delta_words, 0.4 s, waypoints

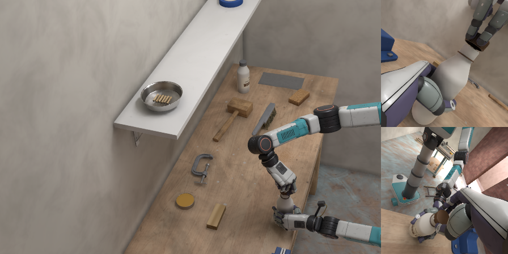R 250 1451 1313, 2 100 1, 77 -1 -64, 28, tips 15 22 122, 25 65 123, 5 66 123, -8 28 65, -17 31 56. L 240 1582 1333, -35 28 90, 94 3 35, 45, tips 16 -14 122, 21 -77 123, 4 -70 123, -12 -75 119, -28 -76 107. Camera 1661, -5 64 76, 100 8 0

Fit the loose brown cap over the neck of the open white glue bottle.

R down 10 tipaway 0 close 15t504534487i496481494m500484493r500500500l501500501 L right 0 close 15t494471492i500510499m500517494r500507499l501505500
